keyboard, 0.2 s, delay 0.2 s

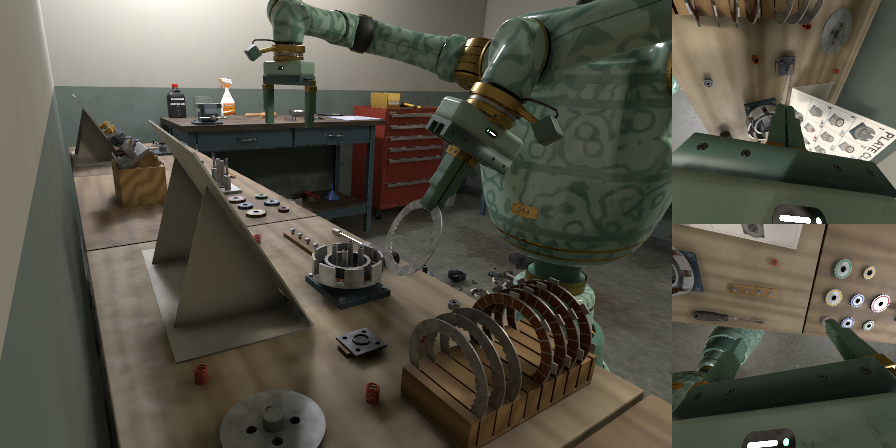R -102 81 976, -1 100 0, -78 -1 63, 110. L 131 145 548, -47 88 -5, -83 -47 -31, 1. Base. Camera 342, 1 31 95, 100 -2 0

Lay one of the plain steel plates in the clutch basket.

L> a11 f16 w30 k2 e5 j11 x1
